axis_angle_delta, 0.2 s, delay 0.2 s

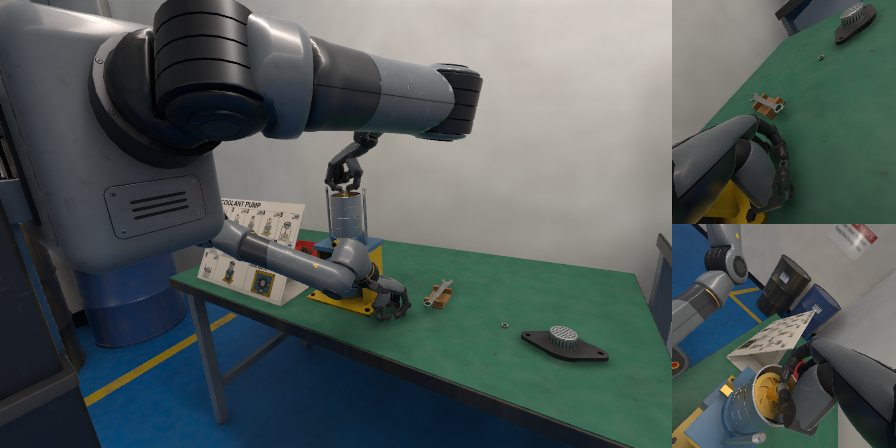R 578 14 307, 1 0 -100, -17 99 0, 0, tips 17 35 107, 25 59 108, 6 44 71, -13 40 63. L 523 -147 -1, 1 1 -100, -94 34 -1, 1, tips 17 -33 107, 25 -57 109, 6 -45 63, -14 -42 57. Base. Camera -94 -499 456, 74 61 -27, 62 -78 -8

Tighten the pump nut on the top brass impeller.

right position: 0.0 -0.2 -0.1; rotation: -0.04 0.01 -1.00 15.5; thumb: 0.1 0.7 -0.3; index: -0.1 -0.6 -0.3; middle: 0.0 0.0 -0.5; ring: 0.0 0.0 -0.5
left position: 0.0 0.0 -0.2; rotation: 0.60 0.79 0.13 0.1; gripper: 0.0; thumb: 0.1 -0.7 -0.2; index: 0.0 0.7 -0.3; middle: 0.0 0.0 0.0; ring: 0.0 0.1 0.0
base: 0.0 0.0 0.0
